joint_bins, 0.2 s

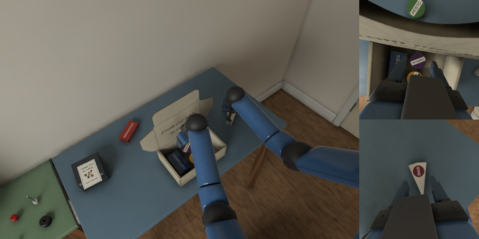R joints 1 37 62 -15 -82 42, 708 -278 58, 28 -25 -93, -68 -73 0, 58. L joints -23 37 67 -9 -84 25, 683 -3 92, 38 2 -93, 5 -100 0, 63. Torso joints 639. Base. Camera 165 273 1000, 55 -27 -79, -53 -84 -8

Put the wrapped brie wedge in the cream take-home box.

128 128 128 128 128 128 157 130 125 154 130 110 112 152 128 128 128 128
